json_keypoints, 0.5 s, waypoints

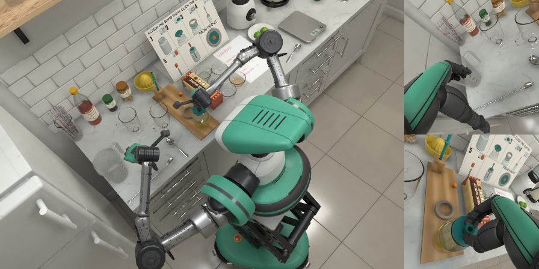R 427 -91 1074, 2 0 -100, 78 -63 2, 13, tips 15 32 124, 24 59 126, 6 61 125, -10 42 56, -22 41 51. L 409 256 1137, 0 0 -100, -100 0 0, 96, tips 15 12 123, 21 -106 124, 4 -106 125, -12 -107 122, -28 -104 102. Base. Camera -217 461 2229, 40 -33 -85, -78 -62 -12
{"right": {"points": [423.7, -90.1, 1193.6, 413.6, -80.3, 1073.3, 439.5, -101.1, 1074.0], "thumb": [15.2, 31.7, 123.8], "index": [24.1, 59.0, 125.6], "middle": [6.3, 60.9, 124.8], "ring": [-9.8, 42.1, 56.0], "little": [-21.8, 41.4, 50.8]}, "left": {"points": [408.7, 256.5, 1256.6, 350.5, 256.3, 1136.7, 466.5, 256.4, 1136.5], "thumb": [15.1, 12.0, 123.1], "index": [21.1, -105.7, 124.2], "middle": [4.0, -106.2, 125.3], "ring": [-12.5, -106.9, 121.5], "little": [-28.1, -104.4, 102.2]}, "base": [0.0, 0.0, 0.000]}

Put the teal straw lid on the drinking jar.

{"right": {"points": [424.1, -90.1, 1185.0, 419.0, -84.4, 1064.8, 434.6, -96.9, 1065.2], "thumb": [16.2, 45.0, 119.6], "index": [22.0, 51.1, 122.4], "middle": [5.9, 55.6, 122.9], "ring": [-9.9, 42.3, 55.8], "little": [-21.1, 40.7, 51.1]}, "left": {"points": [408.8, 256.5, 1256.3, 350.7, 256.4, 1136.4, 466.7, 256.5, 1136.3]}, "base": [0.1, 0.2, 0.000]}
